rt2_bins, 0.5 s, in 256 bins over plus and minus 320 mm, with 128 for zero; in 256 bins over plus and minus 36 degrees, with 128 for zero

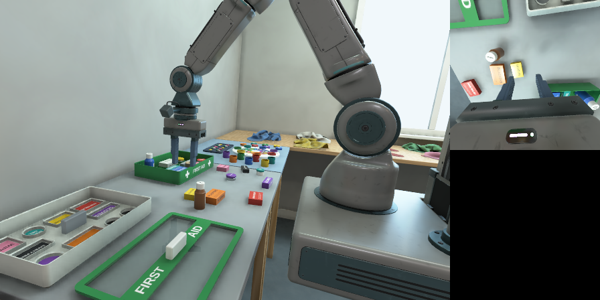R 501 -28 911, 0 0 -100, 100 4 0, 46. Base. Camera 155 599 1097, 33 -92 -20, -94 -35 6

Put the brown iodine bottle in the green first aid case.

0 102 143 123 128 128 130 149 128 128 128
